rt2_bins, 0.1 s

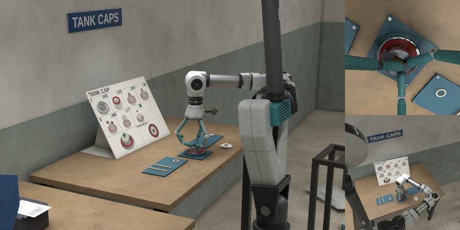R 454 -341 18, 0 0 -100, -7 100 0, 10, tips 0 -4 166, 14 7 168, -13 6 168. Base. Camera -501 1575 731, 47 -85 -25, -87 -48 0

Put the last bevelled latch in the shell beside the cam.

0 128 128 128 128 128 128 226 128 125 128 130 129 128 126 129 128 128 128 128
